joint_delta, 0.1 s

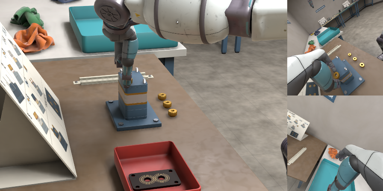R joints 30 106 -4 127 85 -58 42, 545 -429 445, 0 0 -100, 100 0 0, 119, tips 21 -14 152, 30 130 154, 6 130 155. L joints 78 44 -66 81 103 -73 -65, 727 203 133, -1 1 -100, 4 100 1, 17, tips 21 -32 153, 23 -84 155, 9 -55 92. Torso joints 524. Camera 837 1342 585, -12 -91 -40, -99 13 1

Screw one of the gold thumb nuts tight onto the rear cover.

R498501502499500500499500 L483554490590414642748499t499500500i499499499m500500500
